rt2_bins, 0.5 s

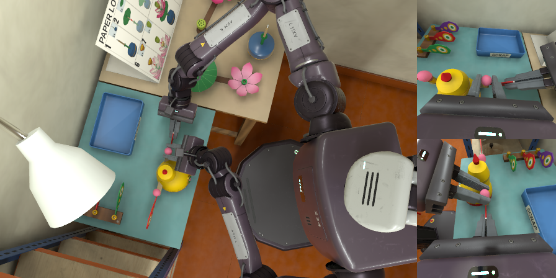R 445 -270 74, 29 63 -72, 91 -42 0, 2. L 468 -216 87, 67 -31 -67, -42 -91 0, 23. Base. Camera 365 -63 1320, -2 -14 -99, -99 17 0

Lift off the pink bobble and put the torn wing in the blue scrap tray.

0 128 128 128 128 128 128 254 129 130 132 128 128 128 213 128 128 128
